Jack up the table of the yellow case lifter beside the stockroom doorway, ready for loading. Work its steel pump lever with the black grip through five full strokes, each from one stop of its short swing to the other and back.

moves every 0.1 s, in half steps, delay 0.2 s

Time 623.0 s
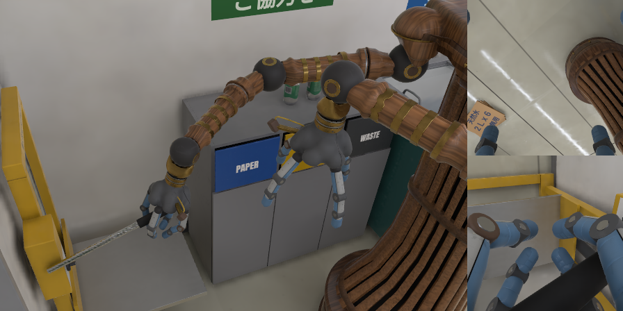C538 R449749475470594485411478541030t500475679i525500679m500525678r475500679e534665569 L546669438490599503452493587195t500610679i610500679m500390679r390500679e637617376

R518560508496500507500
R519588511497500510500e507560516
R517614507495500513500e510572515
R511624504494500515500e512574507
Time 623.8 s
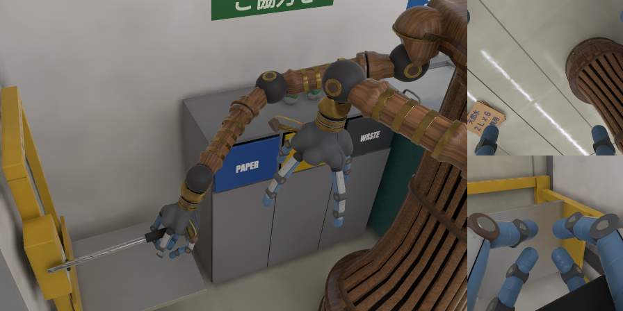C538 R454778477461590480414472542030t500475679i525500679m500525678r475500679e536680573 L547669438490599503452493587195t500610679i610500679m500390679r390500679e637617376

R479614492496500511500
R477598491497500510500
R476582493498502508500
R480562495499502506500
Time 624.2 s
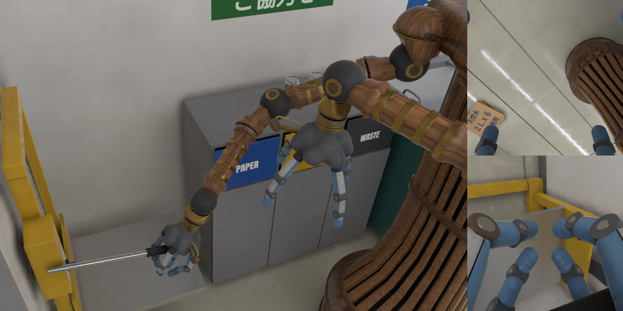C538 R451799476454586477416466543030t500475679i525500679m500525678r475500679e540693568 L547669438490599503452492587195t500610679i610500679m500390679r390500679e637617376

R484546495500500504500
R486534496
R488530497
R494512499
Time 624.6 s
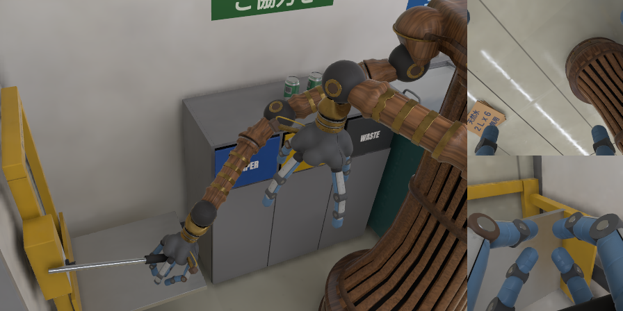C538 R448808475451584476417463543030t500475679i525500679m500525678r475500679e544700562 L547669438490599503452492587195t500610679i610500679m500390679r390500679e637617376

R501492503502502497500
R509462505501502494500
R519426507502500492500
R524400510505500491500
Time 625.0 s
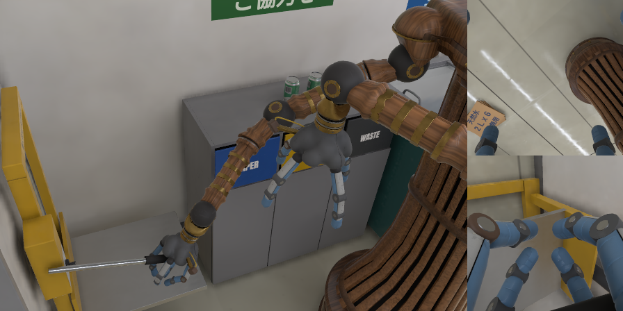C538 R448808475452584477417464543030t500475679i525500679m500525678r475500679e544700561 L546670438490599503452492587195t500610679i610500679m500390679r390500679e637617376

R522390510506500490500
R517392507504500489500
R508396502504500489500
R500398500505500487500e488450493
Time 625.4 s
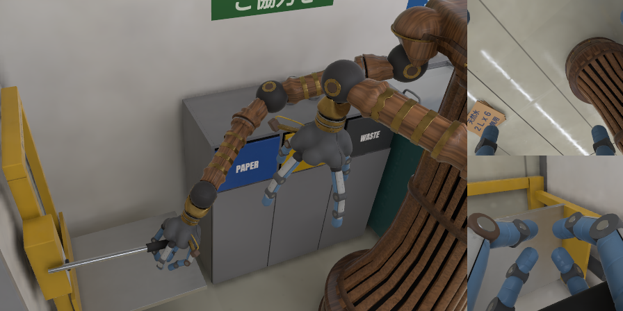C538 R453787477457588479415468542030t500475679i525500679m500525678r475500679e538688572 L547669438490599503452493587195t500610679i610500679m500390679r390500679e637617376

R493396496505500487500e490452481
R490398494504500489500e493454475
R486398492505500491500
R486416492504502493500
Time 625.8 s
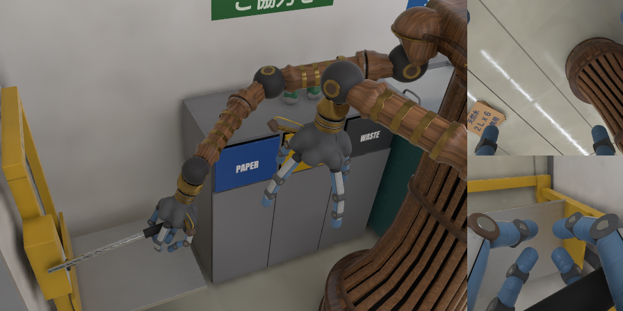C538 R452765477465592482412475541030t500475679i525500679m500525678r475500679e535675574 L546669438490599503452493587195t500610679i610500679m500390679r390500679e637617376

R488436493503500495500
hold
R501504503
R512536507498502503500
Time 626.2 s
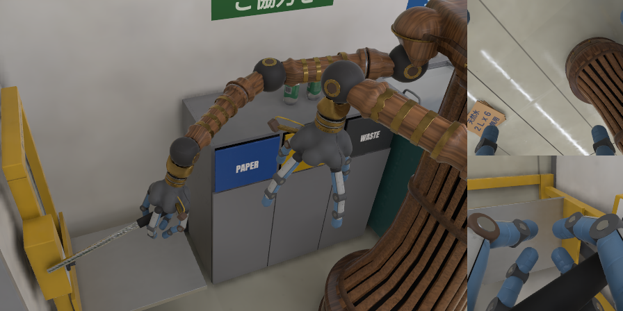C538 R449749475470594484411478540030t500475679i525500679m500525678r475500679e534666569 L546669438490599503452493587195t500610679i610500679m500390679r390500679e637617376

R518560508496502507500
R520588509497500510500
R517614507495500513500
R511624504494500515500
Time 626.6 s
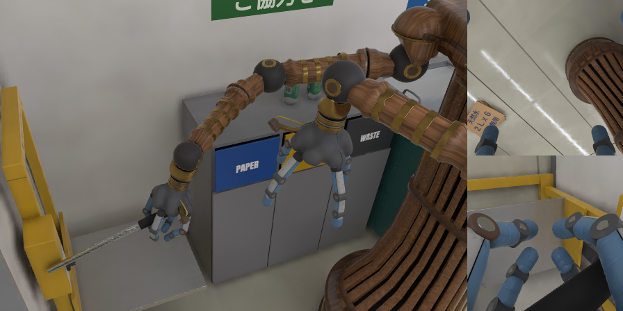C538 R452756476468593484412477541030t500475679i525500679m500525678r475500679e534668571 L547669438490599503452492587195t500610679i610500679m500390679r390500679e637617376

R503628502494500515500
R497626498494500515500
R490626497494500515500
R482622494495500513500
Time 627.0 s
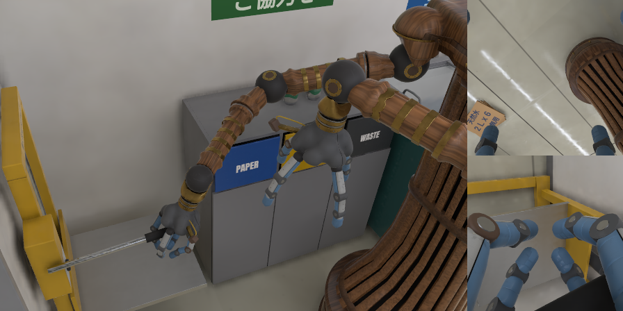C538 R454778477461590480414472542030t500475679i525500679m500525678r475500679e536680573 L547669438490599503452492587195t500610679i610500679m500390679r390500679e637617376

R479616492496502511500
R477598491497502510500
R477580491498500508500
R481560493499500506500
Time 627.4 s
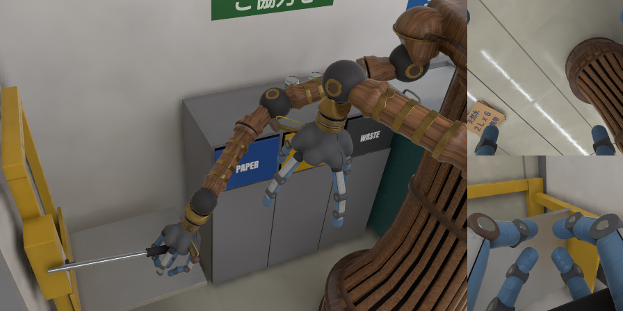C538 R451799476454586477416467543030t500475679i525500679m500525678r475500679e540693568 L547669438490599503452492587195t500610679i610500679m500390679r390500679e637617376

R484546495500502504500
R486536496
R489530496
R490524497500500500500
